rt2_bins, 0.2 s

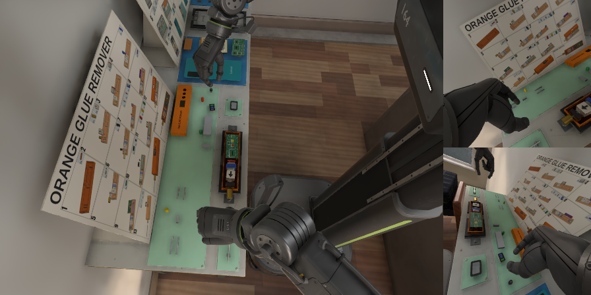R 406 -203 87, -19 17 -97, 68 73 0, 8, tips 13 25 104, 13 54 105, 5 37 62, -8 34 55, -17 33 50. L 375 164 112, 0 -26 -97, -100 -1 0, 17, tips 13 -18 105, 13 -60 106, 6 -36 63, -8 -33 56, -18 -33 50. Base. Camera 369 298 687, 1 -45 -89, -100 -6 2

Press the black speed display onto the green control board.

0 131 133 123 129 129 156 224 128 128 128 128 128 128 128 128 128 128 128 128 128 128 128 131 147 133 132 127 128 199 128 128 128 128 128 128 128 128 128 128 128 128 128 128 128 128 128 128
